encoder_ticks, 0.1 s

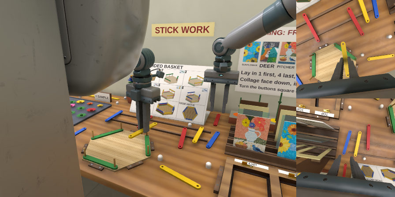R joints 93 45 -124 98 87 -58 -116, 592 -316 121, 0 0 -100, 19 98 0, 36. L joints 66 11 -100 114 62 -87 78, 404 -41 92, 1 0 -100, -46 -89 0, 17. Torso joints 806. Base. Camera -237 -238 440, 91 25 -32, 26 -96 -1
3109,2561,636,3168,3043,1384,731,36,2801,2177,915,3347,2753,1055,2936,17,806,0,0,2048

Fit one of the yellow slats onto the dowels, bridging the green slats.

3117,2558,625,3168,3047,1390,732,36,2782,2165,857,3452,2712,1037,2921,0,805,0,0,2048
